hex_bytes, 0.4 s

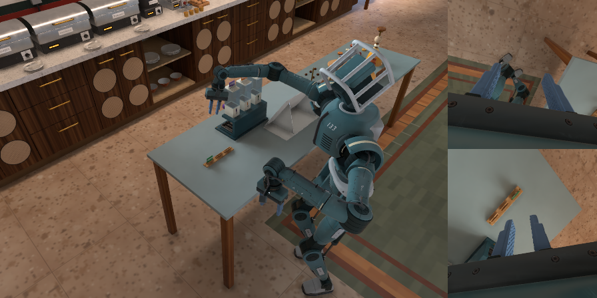R -79 1027 1476, -21 96 -20, -95 -25 -19, 26. L 155 1041 850, 1 100 0, -73 0 68, 67. Base. Camera 1362, -2 66 75, 100 2 0

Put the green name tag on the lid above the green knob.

78F71EC1975E893DDBC44800800800800800800638800800800
